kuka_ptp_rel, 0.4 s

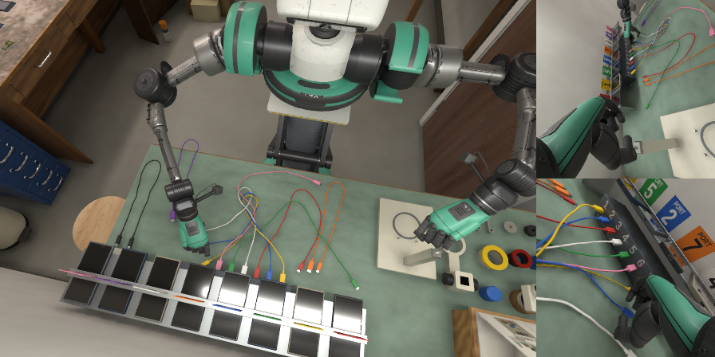R joints 47 62 -58 100 59 -42 4, 535 -254 19, 8 -6 -100, 85 53 3, 14, tips 18 26 107, 18 66 108, 7 44 74, -10 40 66, -21 39 60. L joints 96 98 -84 118 108 -56 -56, 442 360 231, 33 16 -93, -42 91 0, 14, tips 17 -27 106, 17 -67 108, 7 -44 74, -10 -40 66, -21 -39 60. Torso joints 264. Base. Camera 669 -9 909, -41 -9 -91, -20 98 0

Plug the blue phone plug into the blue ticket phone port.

R: PTP_REL {A1 1.55, A2 0.65, A3 1.44, A4 -2.23, A5 2.44, A6 -1.83, A7 -0.53}
R: GRIP(12.1)
R: SET_thumb({thumb_x 0.0, thumb_y 1.2, thumb_z -0.6})
L: PTP_REL {A1 0.01, A2 0.06, A3 0.00, A4 0.04, A5 0.02, A6 0.00, A7 -0.03}
L: GRIP(14.4)
